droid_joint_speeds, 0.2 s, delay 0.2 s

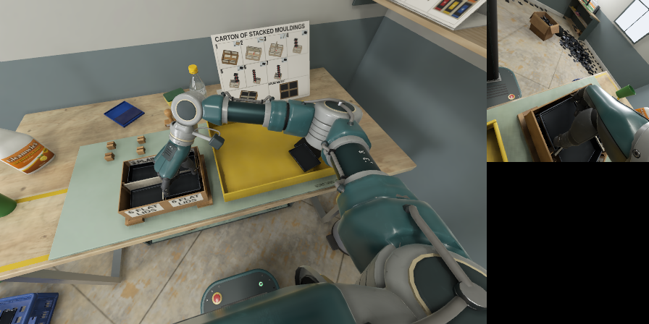R joints 73 25 -81 97 104 -72 -57, 421 83 97, 1 -1 -100, -56 83 -1, 54, tips 13 2 126, 11 98 124, 6 43 74, -10 40 66, -21 39 60. Torso joints 649. Base. Camera 123 -21 579, 55 -15 -83, -26 -97 0

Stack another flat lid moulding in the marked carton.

[-0.05, 0.00, -0.02, -0.02, -0.04, 0.03, -0.03, 0.36, 0.000, 0.000, 0.000, 0.000, 0.000, 0.000, 0.000, 0.000, 0.000, 0.000, 0.000, 0.000, 0.000, 0.000, 0.000, 0.000, 0.000, 0.000, 0.00]
